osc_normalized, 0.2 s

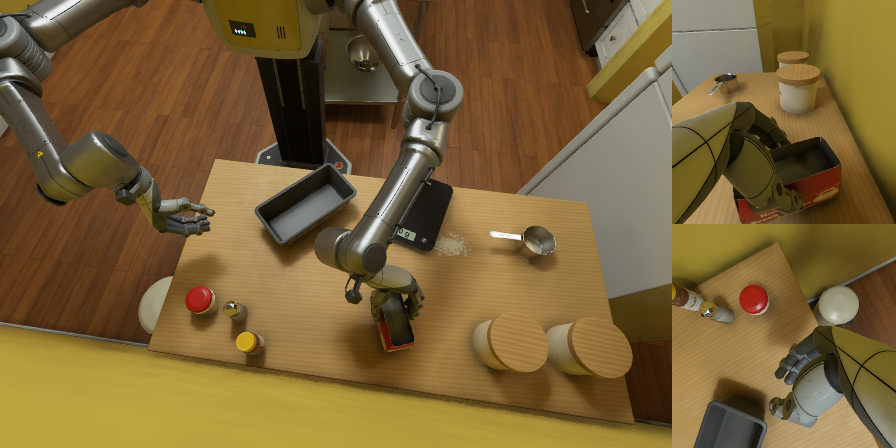R 651 -23 141, -26 78 -57, 43 -44 -79, 26, tips 15 29 134, 25 71 135, 6 72 135, -11 72 131. L 790 434 71, 49 17 -86, 33 -94 0, 56, tips 12 -8 134, 25 -80 136, 6 -80 136, -11 -85 131. Camera 917 312 798, -41 -5 -91, -14 99 0

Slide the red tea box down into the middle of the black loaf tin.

[0.000, 0.000, 0.000, 0.000, 0.000, 0.000, 0.50, 0.000, 0.000, 0.000, 0.000, 0.000, 0.000, 0.000, 0.000, 0.000, 0.000, 0.000, 0.000, -0.011, -0.012, 0.142, 0.000, 0.003, -0.028, 0.21, 0.000, 0.000, 0.000, 0.000, 0.000, 0.000, 0.000, 0.000, 0.000, 0.000, 0.009, 0.000]
